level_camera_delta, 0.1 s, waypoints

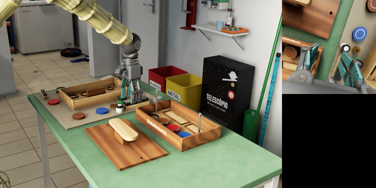R -42 535 1303, 0 100 -1, -53 1 85, 70. Camera 633, 0 37 93, 100 0 0

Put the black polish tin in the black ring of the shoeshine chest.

R456499533500500501500
